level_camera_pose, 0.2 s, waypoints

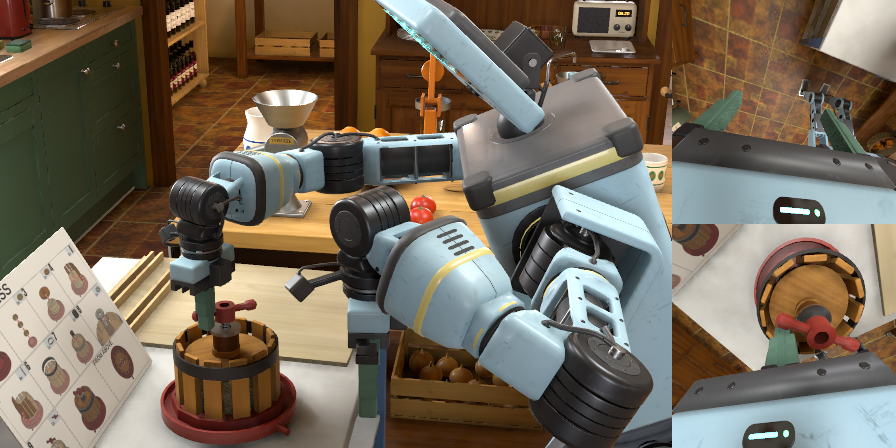R -214 759 1502, 0 100 0, 50 0 87, 0. L 39 634 1095, 1 100 0, 6 0 100, 110. Base. Camera 944, 0 37 93, 100 0 0
R447690625500600500550500587000 L510658524501600500506500600110 B500500500

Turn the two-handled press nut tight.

R442690637500600499550501587000
